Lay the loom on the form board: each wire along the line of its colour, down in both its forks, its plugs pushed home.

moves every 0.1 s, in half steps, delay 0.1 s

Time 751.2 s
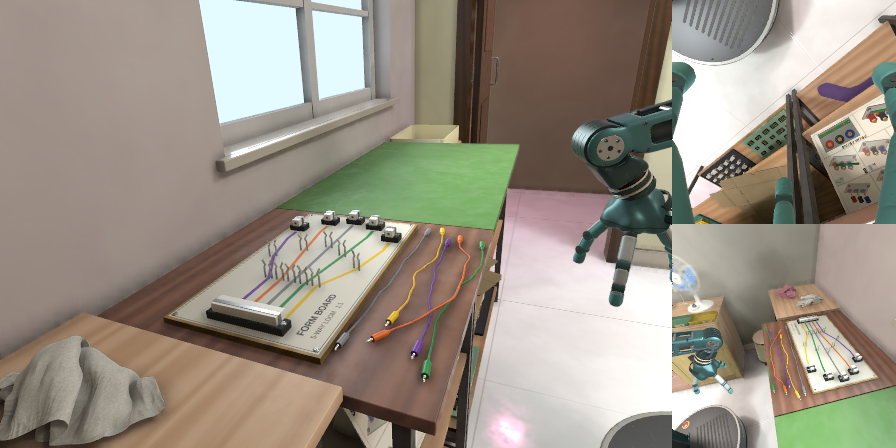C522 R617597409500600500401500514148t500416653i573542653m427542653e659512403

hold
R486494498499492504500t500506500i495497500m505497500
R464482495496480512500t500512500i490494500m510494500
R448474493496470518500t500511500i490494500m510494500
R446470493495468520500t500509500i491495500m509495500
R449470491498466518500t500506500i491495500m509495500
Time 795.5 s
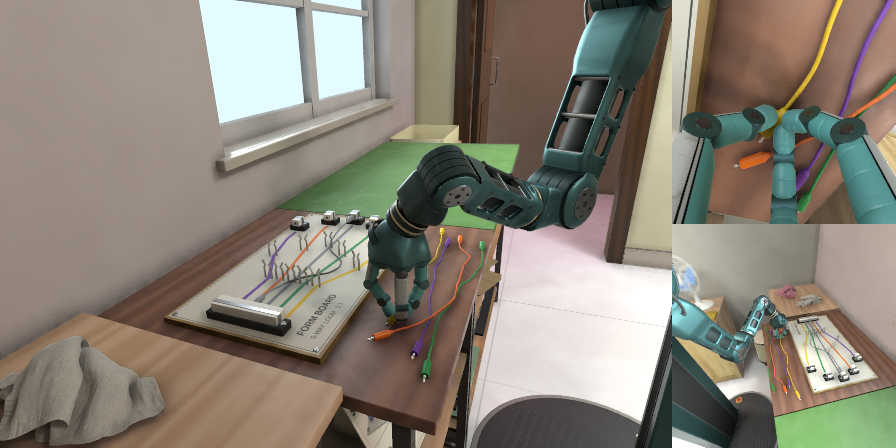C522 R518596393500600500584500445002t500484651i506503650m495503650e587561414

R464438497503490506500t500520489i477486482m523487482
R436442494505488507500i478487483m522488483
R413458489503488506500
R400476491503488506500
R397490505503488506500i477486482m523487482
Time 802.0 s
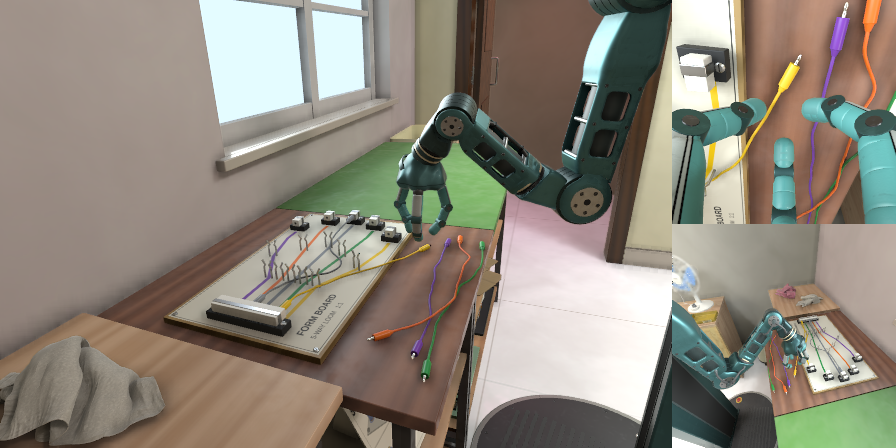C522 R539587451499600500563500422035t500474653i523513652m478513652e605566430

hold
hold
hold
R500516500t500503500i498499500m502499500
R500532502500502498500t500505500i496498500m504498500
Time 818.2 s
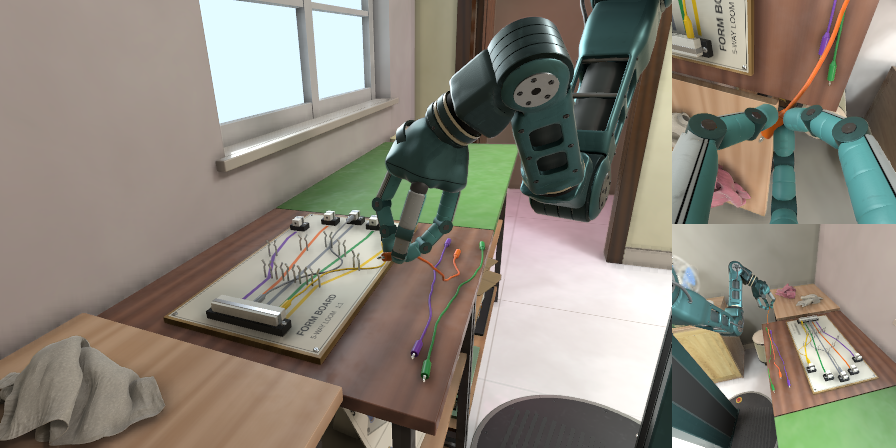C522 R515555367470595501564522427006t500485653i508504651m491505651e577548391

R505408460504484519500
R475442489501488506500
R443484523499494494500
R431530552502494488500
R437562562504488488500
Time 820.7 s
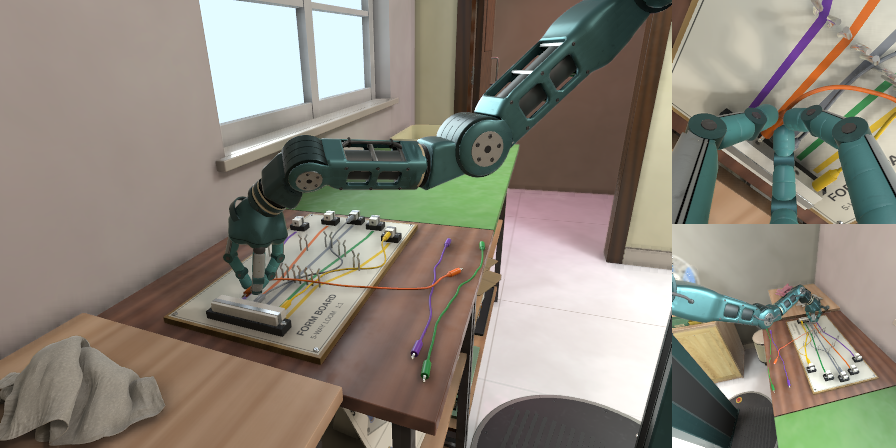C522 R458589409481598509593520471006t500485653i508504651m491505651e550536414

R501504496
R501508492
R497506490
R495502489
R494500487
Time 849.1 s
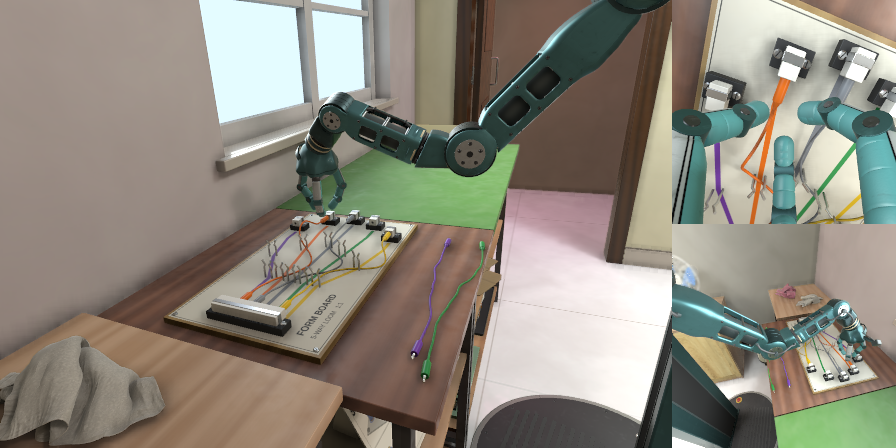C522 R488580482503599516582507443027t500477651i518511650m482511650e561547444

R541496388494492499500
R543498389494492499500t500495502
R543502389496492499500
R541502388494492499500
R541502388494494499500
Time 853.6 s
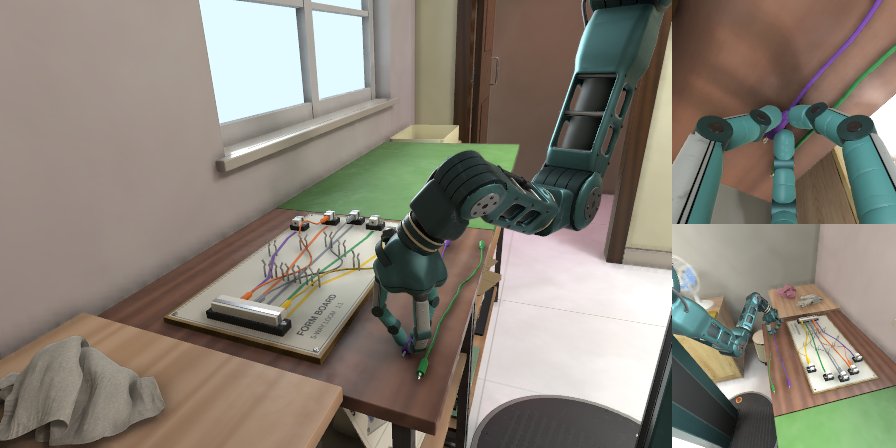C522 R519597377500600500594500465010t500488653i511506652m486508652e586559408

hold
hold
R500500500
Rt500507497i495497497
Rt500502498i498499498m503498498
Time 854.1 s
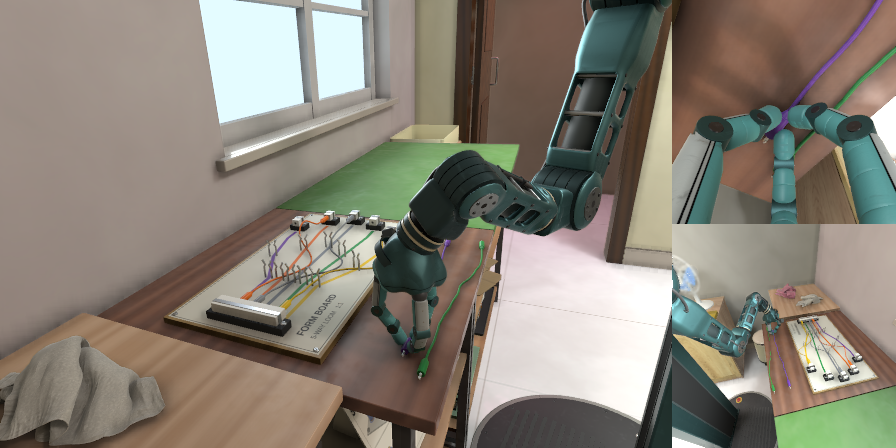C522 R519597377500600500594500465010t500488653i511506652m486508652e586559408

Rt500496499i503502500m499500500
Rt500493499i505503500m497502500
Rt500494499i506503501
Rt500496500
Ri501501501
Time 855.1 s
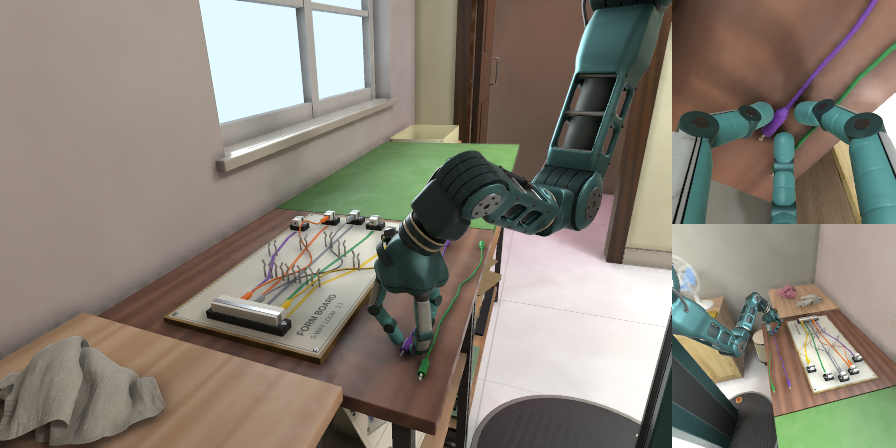C522 R520597376500600500594500465022t500481652i516509653m483510652e586559408

hold
hold
hold
R500504500500502500500t500501500i498499499m501500500
R500508500t500505500i495497499m504498500
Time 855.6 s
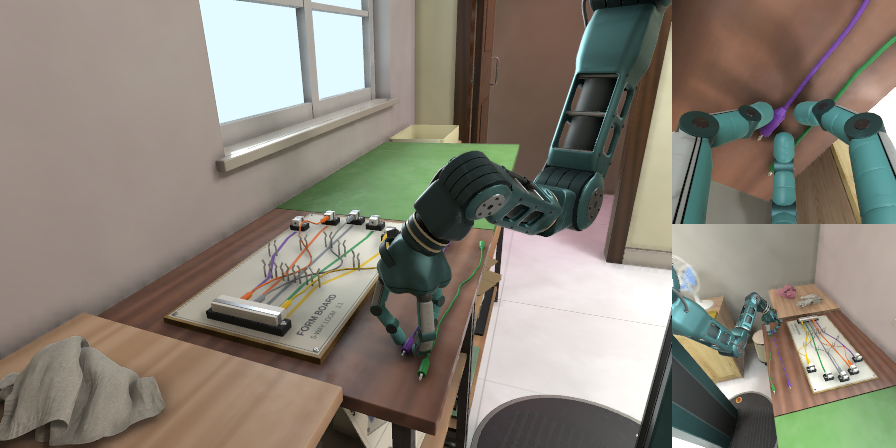C522 R520597376500600500593500464022t500481652i516509653m483510652e586559408

R500508500500502502500i495497500
Rt500499500m504498500
Ri496498500m504498500
Ri496498500m504498500
Ri496498500m504498500
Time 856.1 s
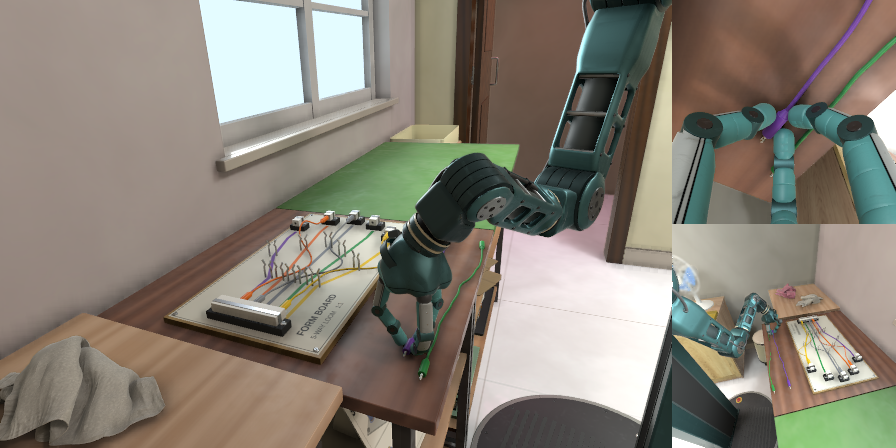C522 R520597376499600500593501463013t500482652i510506652m488507652e587559408

Ri496498500m504498500
Ri496498500m504498500
Ri501500500m504498500
Rm504498500
R500508500i499500500m502499500
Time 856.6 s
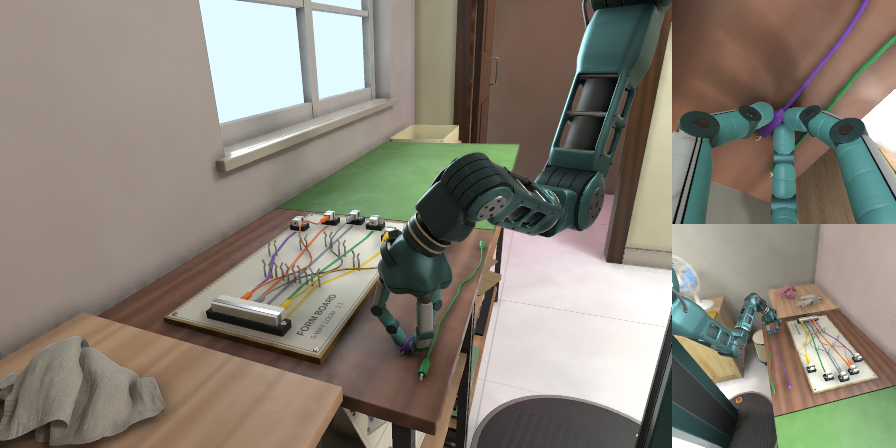C522 R520597376499600500593501463008t500481652i508505652m492504652e587559408

Rt500512495i485491491m513492491
Rt500523488i472484479m525485479
R500506502500500498500t500530481i465480466m534481466
Rt500528482m533481467
R502506500i467481468m532481469
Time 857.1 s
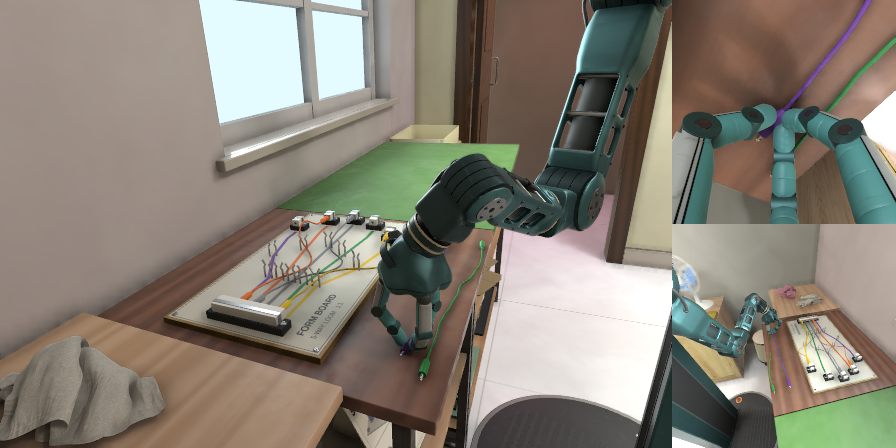C522 R520597376499600500593501463002t500484651i506503651m495503651e587559408

R502502500t500523487i470483474m529483475
R502482502502500500500t500519490i474485479m525486480
R497460506502498502500t500515492i479488484m520488484
R474444517501496504500t500511495i483490489m516491489
R447446533503496506500t500507497i488493493m511494493
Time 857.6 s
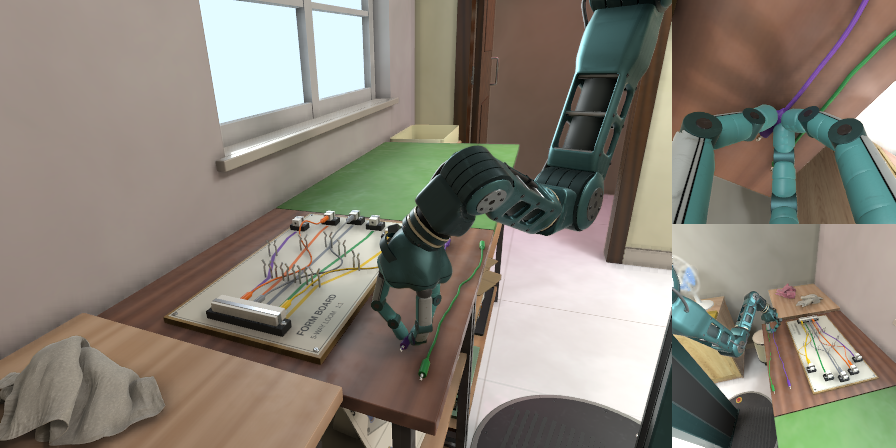C522 R520592377498600501593502464002t500484651i506503651m495503651e585558408

R424462543503496506500t500503499i493496497m506497497
R411480547503496506500i494496497m505497497
R407490548503496506500
R407492550503496506500
R409492551503496506500
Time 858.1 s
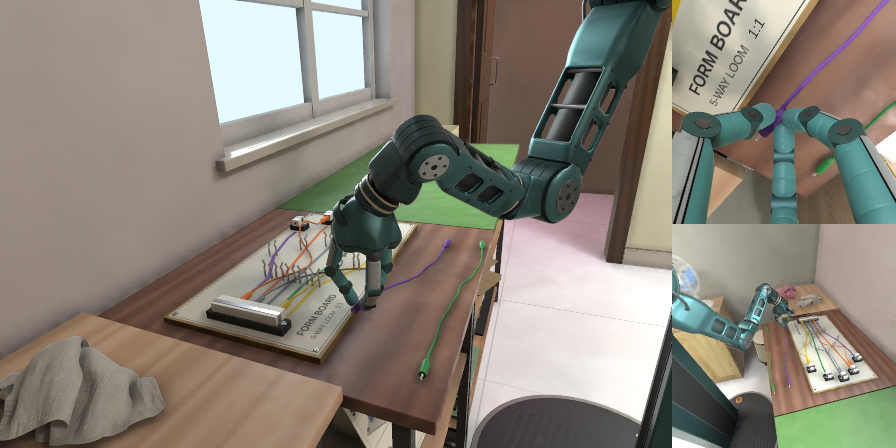C522 R499585388493600503594508467005t500483652i506504652m494504652e572553409

R409492549503496508500
R407492548503496508500
R407494548503496508500
R407498548503496508500
R407502546503498508500
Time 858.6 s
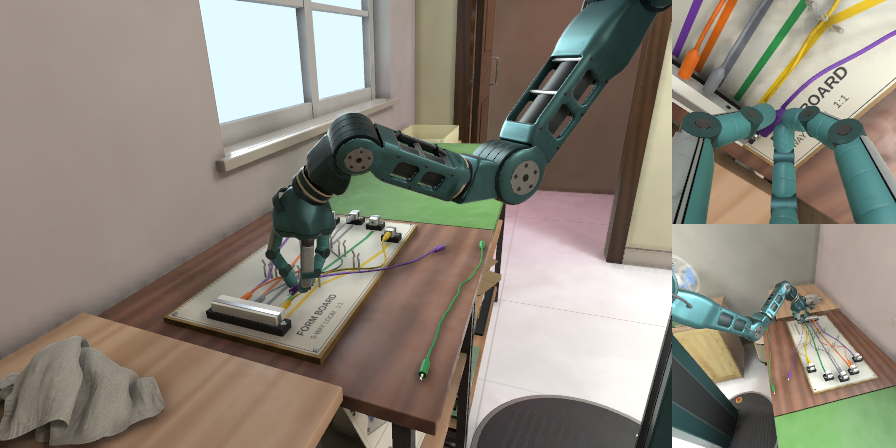C522 R475583401488599506595514471005t500483652i506504652m494504652e558544413

R408506542503498508500
R412512539505496509500
R434522528505496509500
R458530515503498508500
R481524504501498506500
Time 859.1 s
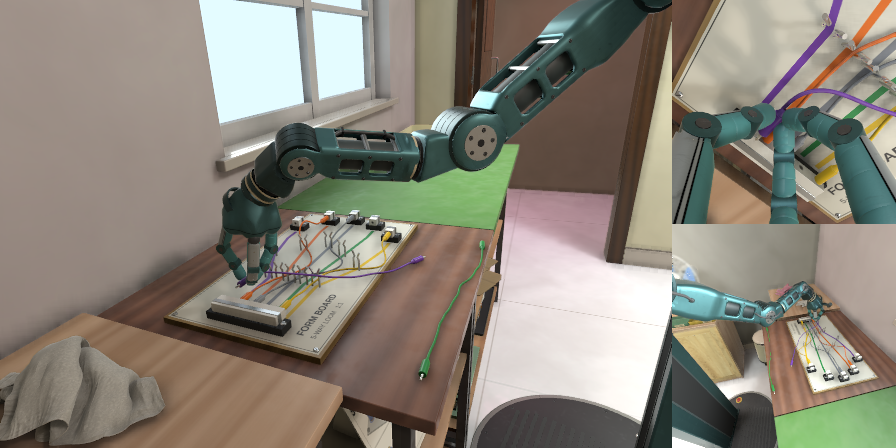C522 R454587411482598509594520474005t500483652i506504652m494504652e546531415

hold
hold
hold
R500506498502498502500
R501512494504498502500
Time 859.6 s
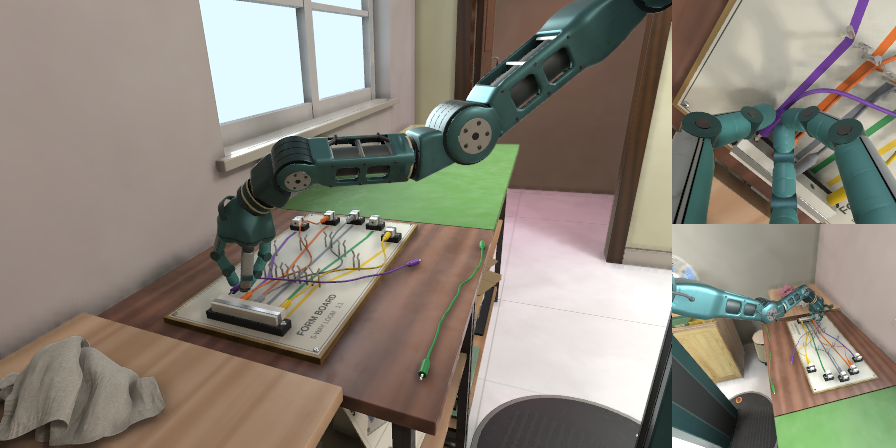C522 R453589411479597509594522475005t500483652i506504652m494504652e546531415

R499510492
R498504488
R496502485
R496500485
Ri493496496
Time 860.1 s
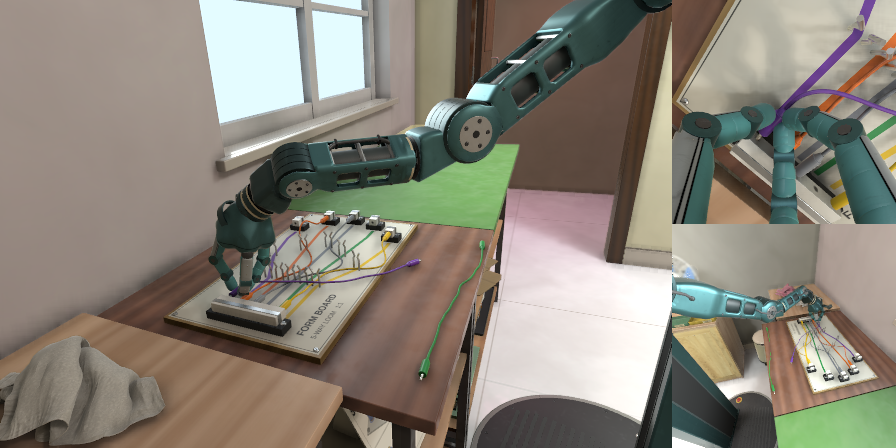C522 R452590410478597511594524476005t500483652i507504652m494503652e545530414

R497500490
hold
hold
R495500489494498501500
R492498483491498505500
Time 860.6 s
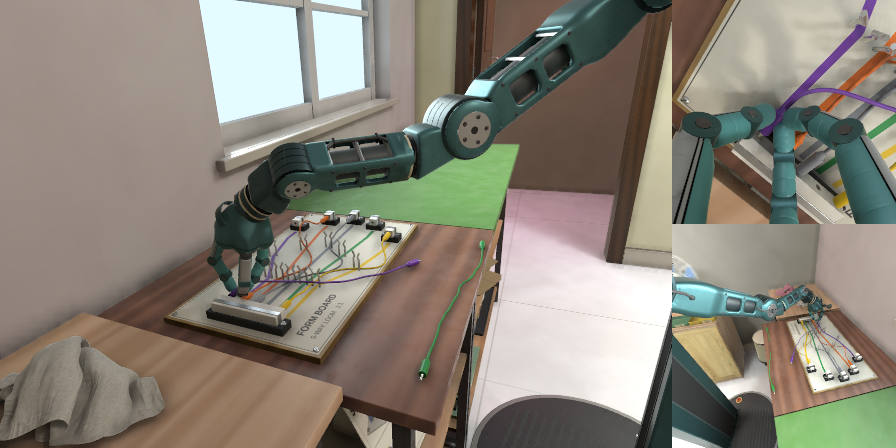C522 R452590409479597511594523475005t500483652i507504653m494503651e544529413

R489500474491500505500
R486500468494500503500i491495495m505497497
R491500479496500501500t500503499
hold
Rt500502499i489494494m503499499
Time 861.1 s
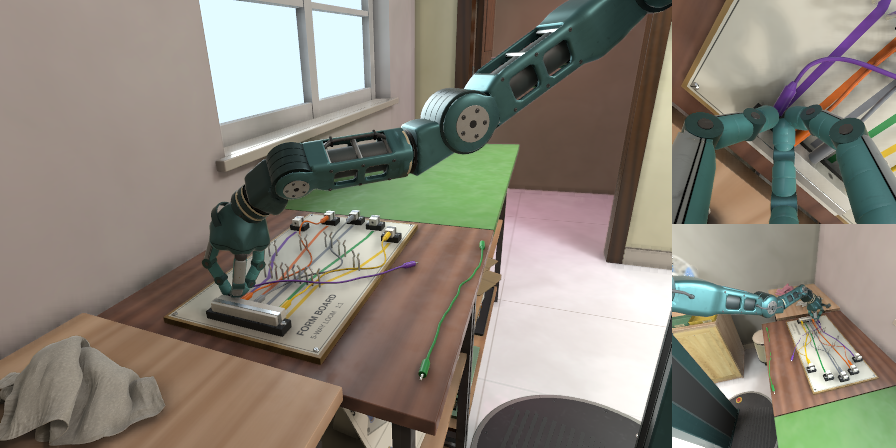C522 R450589405476597505594524474000t500486650i509505653m499501649e543526412

R499506494t500503499i488493493m503498499
Rt500504498i487492492m504497497
Rt500505498i485492491m505497497
R498502498t500505498i487492491m504498497
R503492506t500506497i486492490m505497496
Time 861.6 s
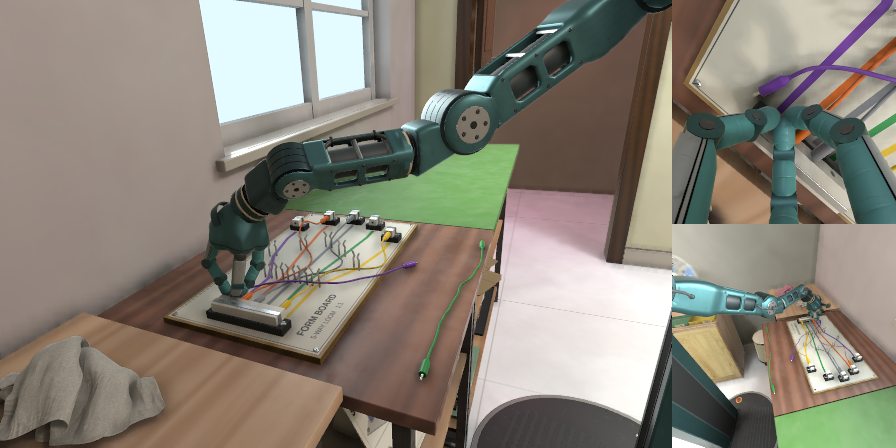C522 R450589404476597505594524474000t500488650i509505653m499500649e543527412

R504486513496502499500t500501499i491495494m500500499
R502486518486510496500t500496503i501501500m492504504
R495490520478518495500t500499503
R493492519475520493500t500501502
R494496517473520492500t500502500i498499499m500500499
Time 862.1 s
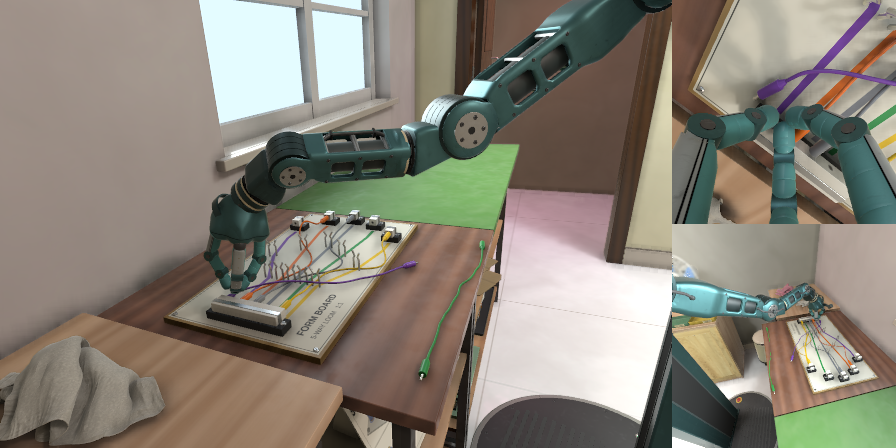C522 R450587407478598497592519465006t500486653i509505653m492505652e543527416

R494496515473520492500t500510495i487493492m512493492
R494498515475520493500t500502500i501500500m499500500
R494496515475520493500t500500501
R494496515476518495500
hold
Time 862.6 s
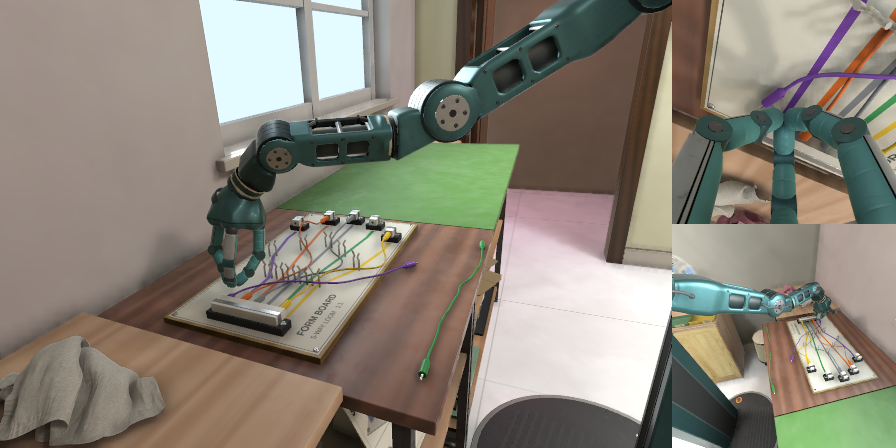C522 R449586411482596477584503446003t500490652i509505652m492505652e538521422

hold
Ri499500500
hold
hold
hold
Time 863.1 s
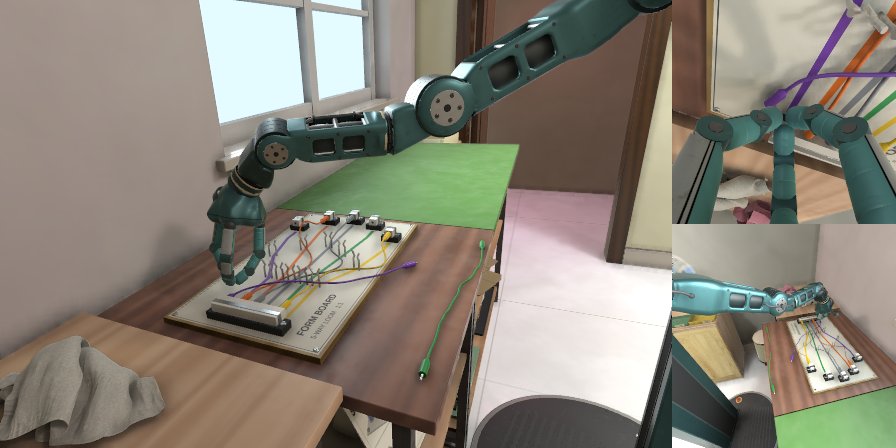C522 R448586412482595475583501444004t500489653i509505653m491505652e538521422

hold
R500498500e502514500
Re504526501
Re504536501
Re502536500
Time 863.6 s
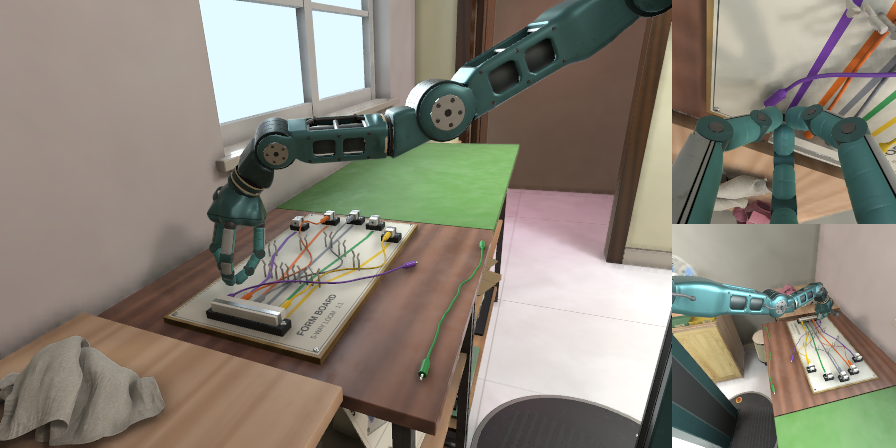C522 R448586412482595475583501444004t500489653i509505653m491505652e539526422

Re500540500
Re500540500
Re498540500
Re498536500
Re496532499
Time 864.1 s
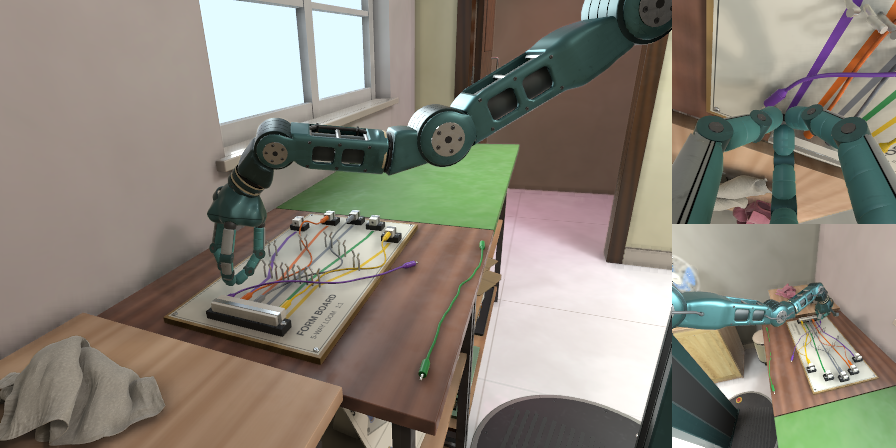C522 R448586412482595475583501444004t500489653i509505653m491505652e539536422

Re496528499
R502500500e496522499
R500502500e498514500
Re498508500
hold
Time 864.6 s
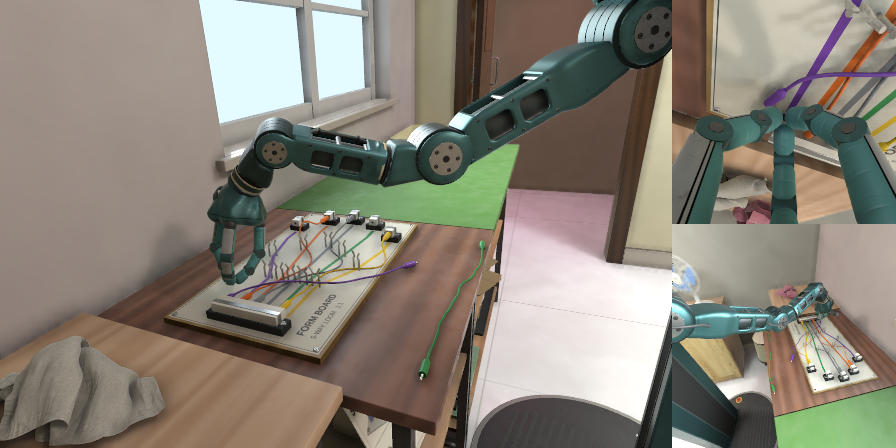C522 R448586412482595475583501444004t500489653i509505653m491505652e538541422

hold
hold
R496510501502508502500
R490520503503516504500
R492528501504514502500
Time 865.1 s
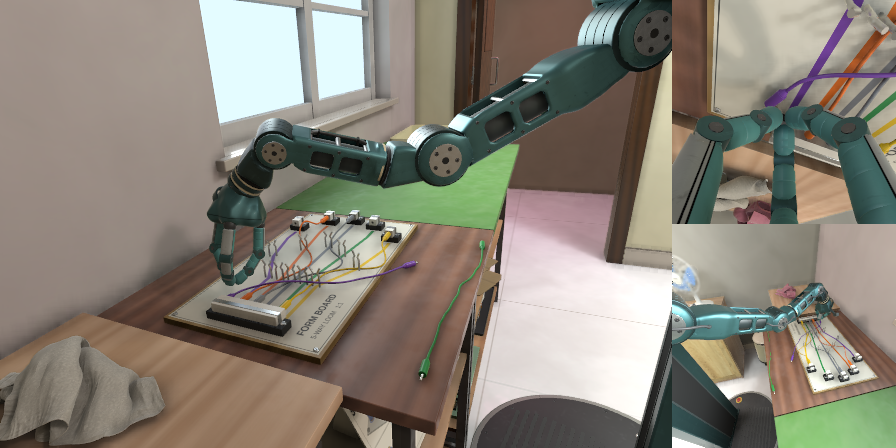C522 R448586412481595475582501443004t500489653i509505653m491505652e538541422

R496528499
R498526498
R500520500500498500500
R505510509502490498500
R512504520504480497500
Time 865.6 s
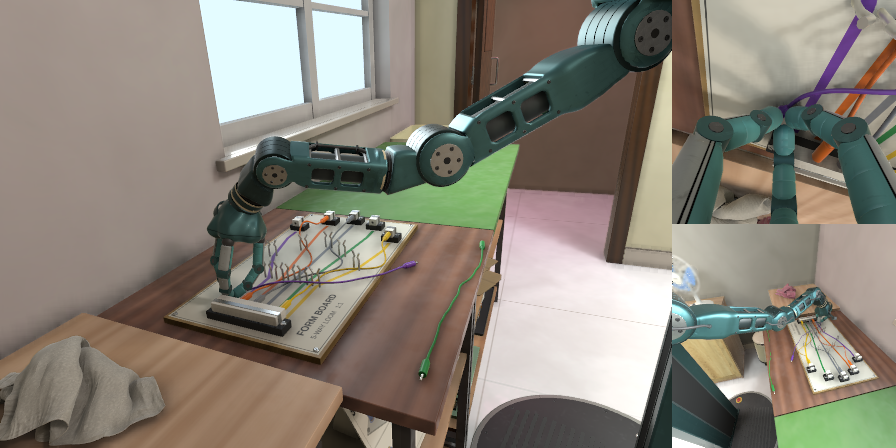C522 R447593412479595478579503439004t500490652i509505653m491505652e538541421

R517504524507474495500
R517504524509472493500
R517502524509472493500
R517502524509474493500t500501500
R512502516504484497500
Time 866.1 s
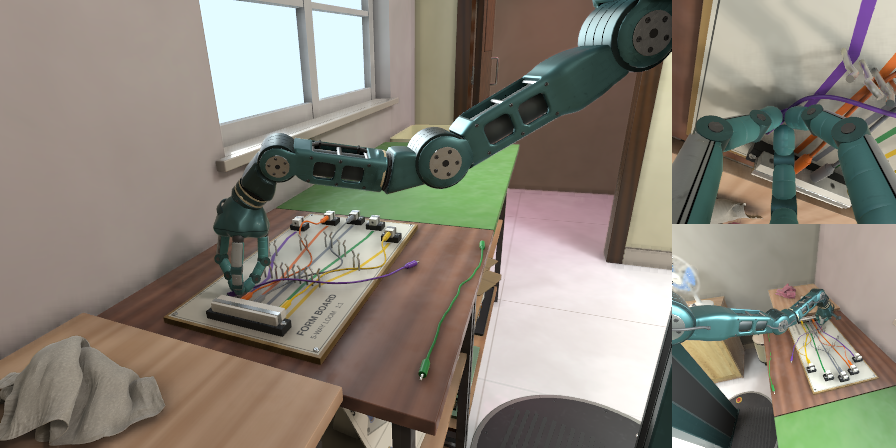C522 R451593418488597481591503458004t500489653i509505653m491505652e539543425

hold
Rm501500501
hold
Rt500502499
Rm500500499
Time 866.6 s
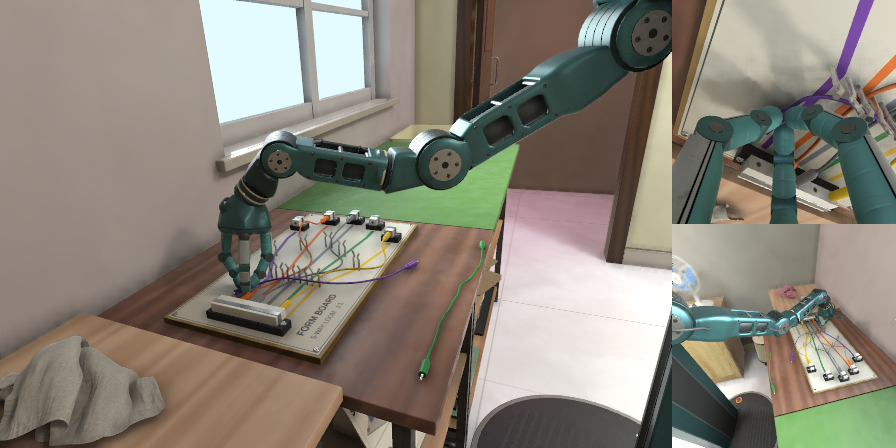C522 R452593419490598481593502463004t500489653i509505653m491505653e539544426

Rt500497499i505503499m496502499
R500498502t500491500i509505500m491505499
R500494500504500497500t500490500i510506500
R499492496511500495500i506503500m495503500
R501498492515502492500t500498500m499501500
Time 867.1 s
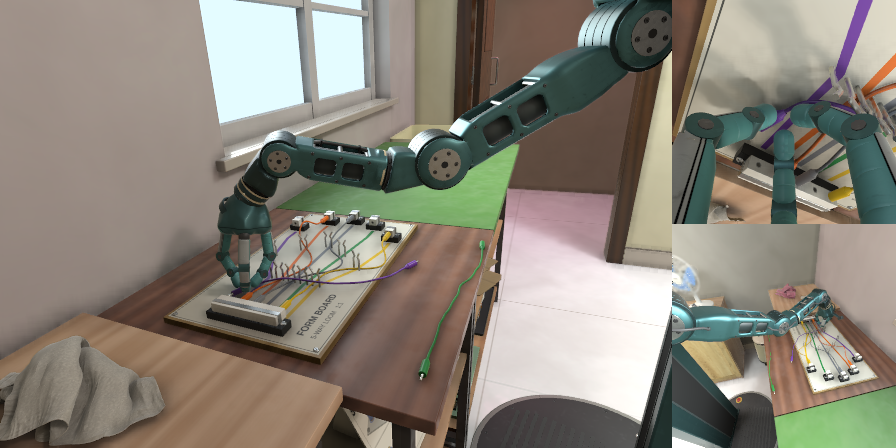C522 R452592419491598482593502463018t500482652i515508652m485509652e539543426

R501504490515502492500t500501500
R501506490513502492500i499500500
hold
hold
Ri499499501
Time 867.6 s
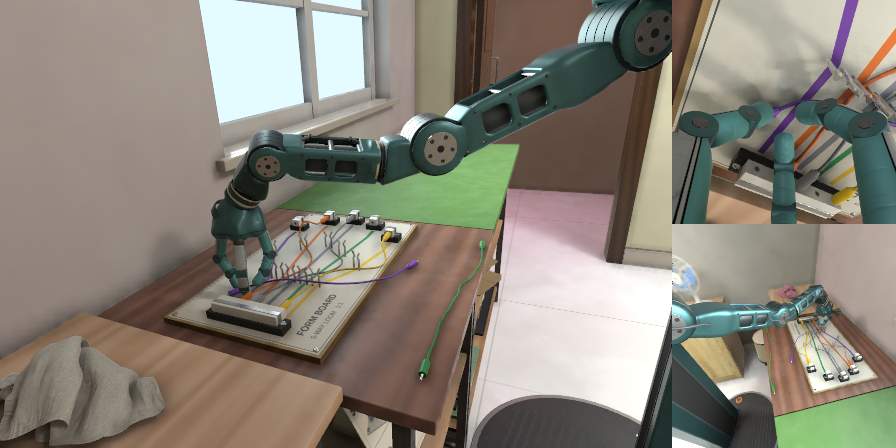C522 R452593418497600493592500461022t500481652i517510652m483510652e536536421

R500502500t500501501
hold
R500502500502500500500
hold
hold
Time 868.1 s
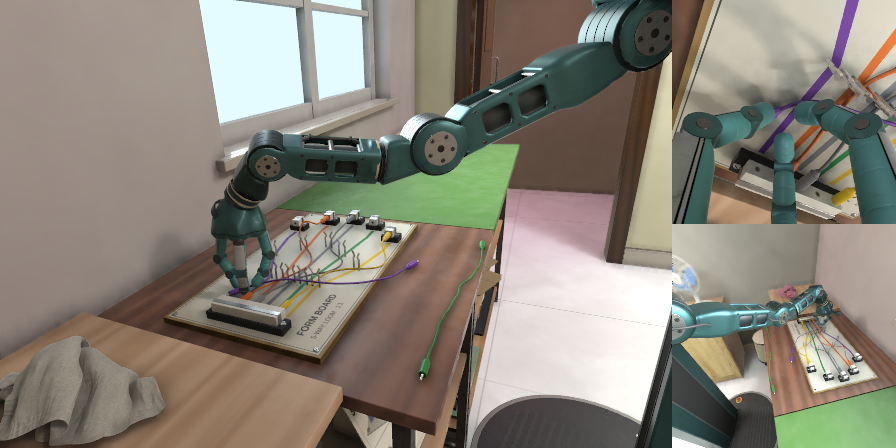C522 R452593418497600494592501461021t500482653i516509653m483510652e536536421

R496504499498514502500t500499500
R494504499496530503500
R492504497494536503500
R492506497496534503500
R494506499496530503500
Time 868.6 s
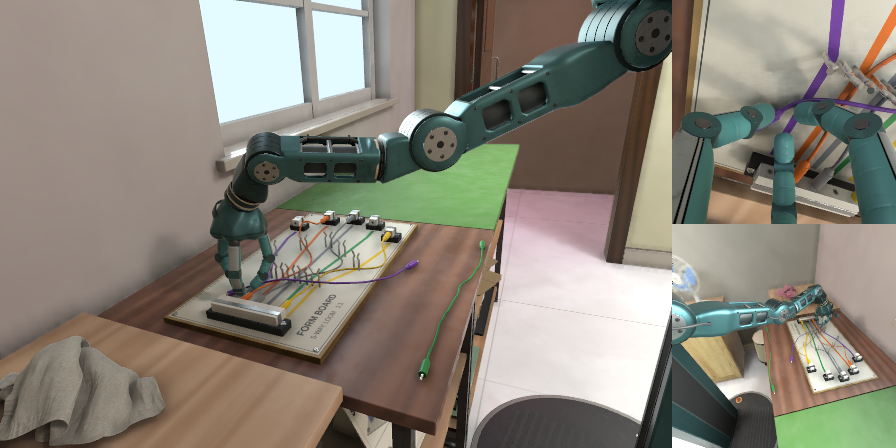C522 R450593417493599492582501442021t500482652i516509653m483510652e535533420

R496504499498524504500t500498500
R498504498498514502500
Rt500499500
Rt500501500
Rt500501500i501501500
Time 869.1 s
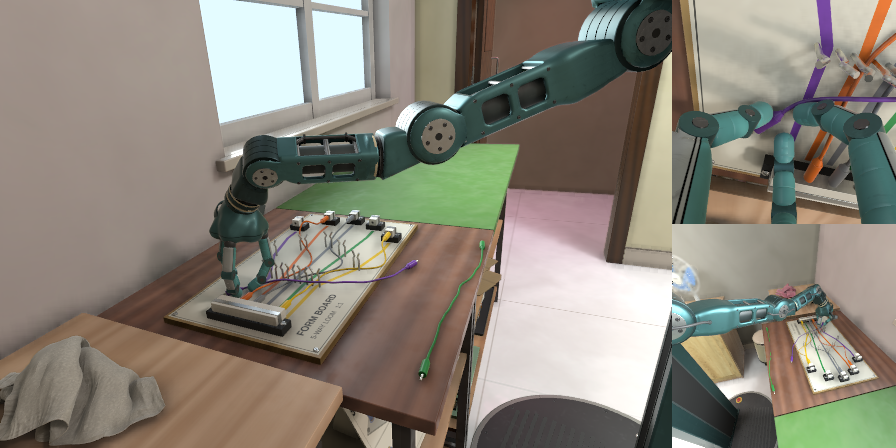C522 R450594417490599492574502433021t500480652i516509652m483510652e534531419

hold
R500502500
R498502500500502502500i498499501m503499501
R494504499499510508500i497498501m503498501
R490506497497516510500m504498500
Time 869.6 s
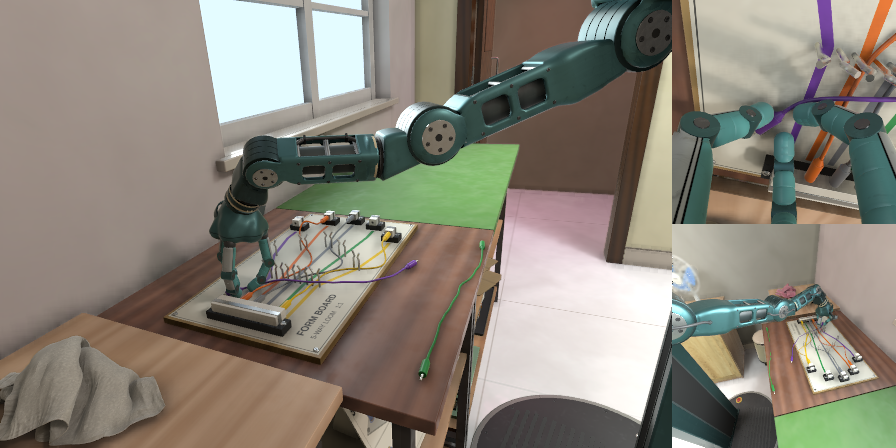C522 R449594417488599492572503431019t500481652i514508652m485509653e534532419

R492510497i496498500m505497499
R494510499500504502500i497498501m505497500
Rm504497500
Ri498499501m504497500
Ri498499501m505497500
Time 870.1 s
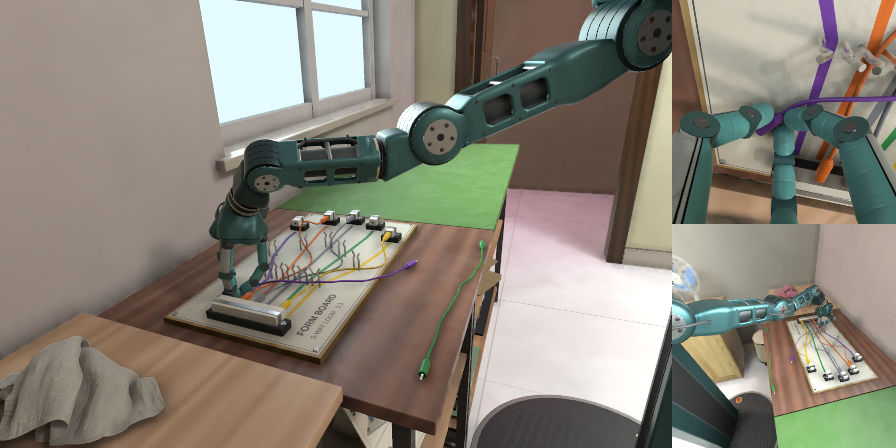C522 R448594417485598492569505427009t500481653i508504651m491505653e534531418

Ri498499501m505497500
Ri497499501m505497500
Ri497498501m506496499
Ri496498500m507496499
Ri495497500
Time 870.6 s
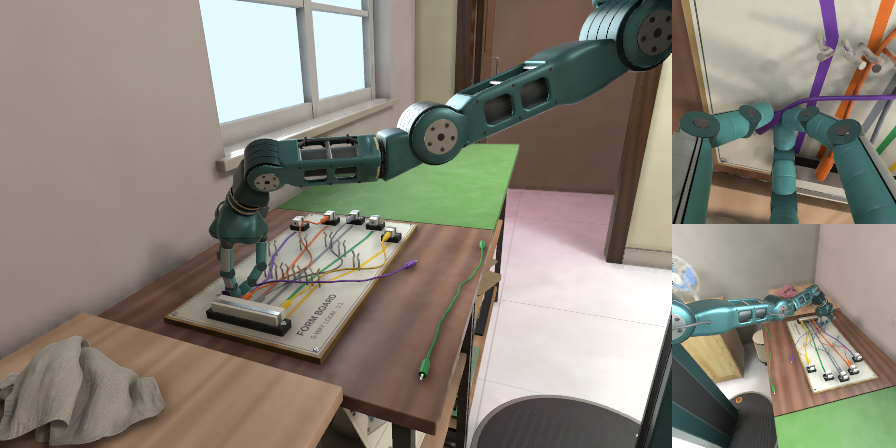C522 R448594417484598492569505427006t500481653i506504653m493504655e534531418

Rt500502499i496498498m507496496
Rt500507497i490494494m512493492
hold
R500512500500500500500t500506498
hold
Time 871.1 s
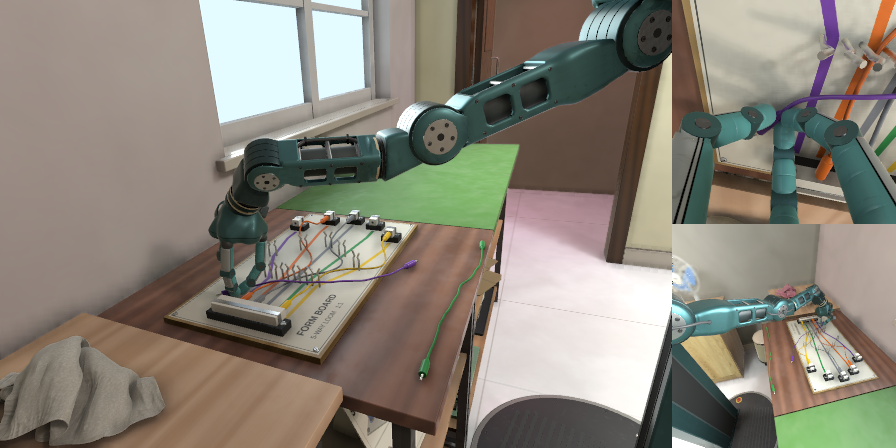C522 R448594417484598491569505427004t500483652i506503653m494503655e534531418

hold
R500502502
R500494500500498500500
R504490499502488500500
R509488495504476502500
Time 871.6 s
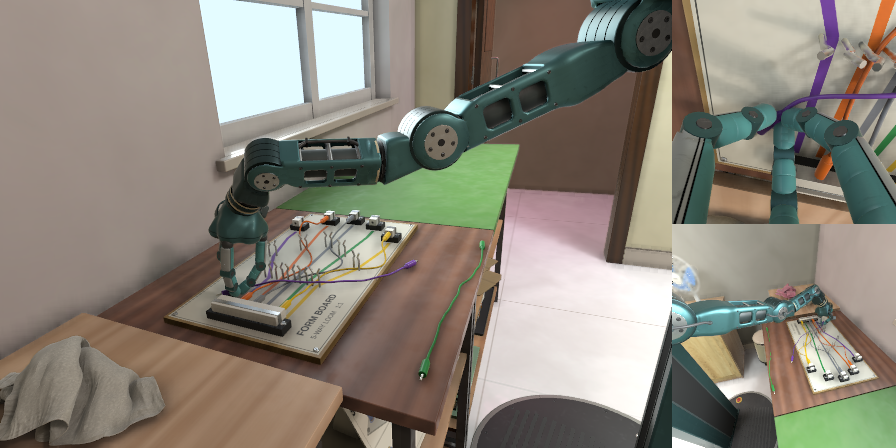C522 R448593416484598491571505430003t500483652i506503653m494503655e535535418

R513490494505470505500
R511490491505470505500
R509492491505470505500
R509492491505468505500
R511492491505468505500
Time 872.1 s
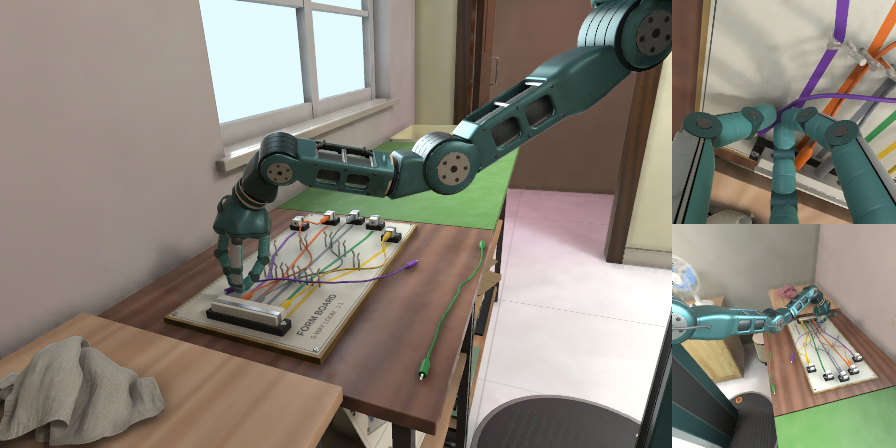C522 R451591414483598492585511449003t500483652i506503653m494503655e540544419

R511490491505470505500
R511492491505470505500
R511492493505472505500
R507494495504482502500
hold
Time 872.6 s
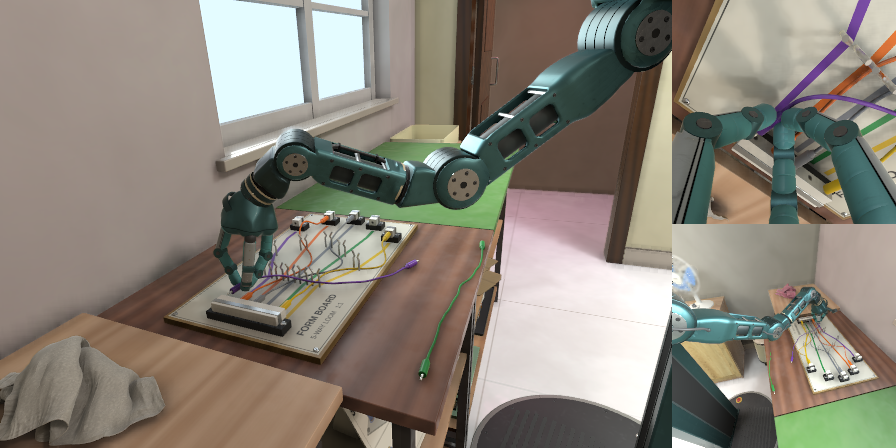C522 R453588412481598492595517473003t500483652i506503653m494503655e545551420

hold
R500500500498500500500
hold
hold
R496506499495498489500
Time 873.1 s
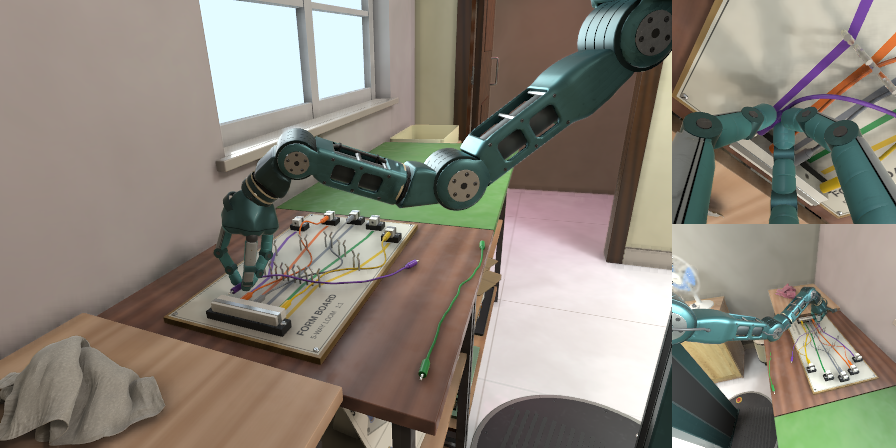C522 R454588412481598492595516474003t500483652i506503653m494503655e545551421

R494510499492494481500
R494506499494496483500
R498502498
R499500494
R497498492
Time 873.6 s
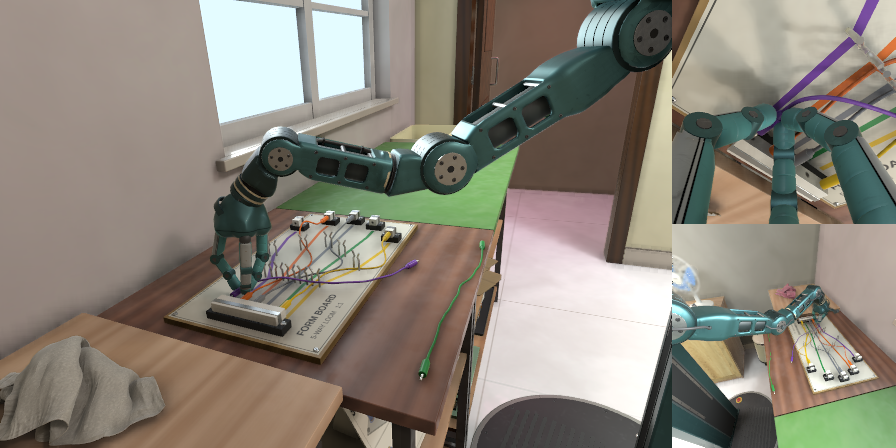C522 R453590412491599488597506476003t500483652i506503653m494503655e540545422

R495498489
R494498487
Rm512493493
hold
hold
